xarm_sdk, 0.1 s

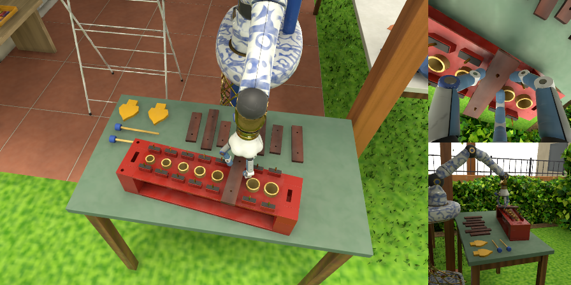R 595 27 155, 2 -1 -100, 13 99 -1, 44, tips 0 -36 147, 23 15 145, -22 14 145. Base. Camera 1091 16 901, -60 -9 -79, -15 99 0
arm.set_servo_cartesian([595.3, 26.5, 155.5, -179.5, 1.4, 172.5])
arm.set_gripper_position(262)
arm.move_thumb(0.0, -36.3, 146.8)
arm.move_index(23.2, 14.7, 144.8)
arm.move_middle(-21.7, 14.4, 145.2)
base.move(0.0, 0.0, 0.0)

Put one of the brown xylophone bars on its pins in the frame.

arm.set_servo_cartesian([595.4, 26.6, 154.2, -179.5, 1.4, 172.5])
arm.set_gripper_position(175)
arm.move_thumb(0.0, -32.3, 145.8)
arm.move_index(23.2, 13.2, 144.8)
arm.move_middle(-21.2, 12.4, 144.7)
